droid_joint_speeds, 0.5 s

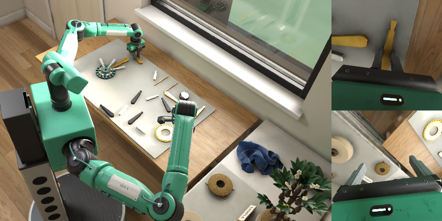R joints 116 58 -88 114 -67 106 -108, 478 -280 1111, 1 0 -100, 22 98 1, 110. L joints 90 69 -104 70 95 -75 -74, 599 630 803, 1 0 -100, 97 26 1, 20. Torso joints 549. Base. Camera 12 -1039 2317, 29 59 -75, 92 -38 6

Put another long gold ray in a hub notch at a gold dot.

[0.00, 0.00, 0.00, 0.00, 0.00, 0.00, 0.00, 0.00, 0.13, 0.14, 0.07, 0.29, -0.08, -0.17, 0.19, 0.90, 0.000, 0.000, 0.000, 0.000]
